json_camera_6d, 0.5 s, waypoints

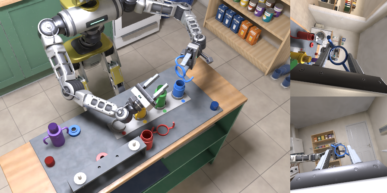R 66 -62 1178, 74 -67 -2, 58 66 -48, 52. L 161 -115 1223, -46 68 -57, 2 -63 -77, 57. Base. Camera 1185, 4 -61 -79
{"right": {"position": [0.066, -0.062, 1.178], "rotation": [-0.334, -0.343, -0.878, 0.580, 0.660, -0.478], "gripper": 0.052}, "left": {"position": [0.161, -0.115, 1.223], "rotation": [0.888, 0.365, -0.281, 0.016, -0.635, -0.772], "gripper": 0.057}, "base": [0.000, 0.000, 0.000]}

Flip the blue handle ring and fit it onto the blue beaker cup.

{"right": {"position": [0.113, -0.090, 1.199], "rotation": [-0.328, -0.350, -0.877, 0.581, 0.658, -0.480], "gripper": 0.076}, "left": {"position": [0.161, -0.115, 1.223], "rotation": [0.888, 0.365, -0.281, 0.017, -0.635, -0.773], "gripper": 0.047}, "base": [0.000, 0.000, 0.000]}
